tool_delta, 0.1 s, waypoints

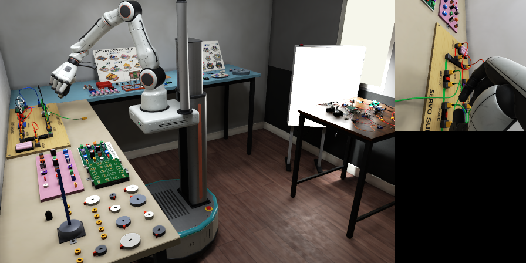R -779 513 1755, -42 91 1, -5 -1 -100, 6, tips 24 47 155, 25 87 157, 9 61 106, -14 57 94, -30 56 84. Base. Camera 1516, -1 39 92, 100 2 0

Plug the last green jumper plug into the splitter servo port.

R538493510495521484499t500500500i500500500m500500500r500500500l500500500 B500500500
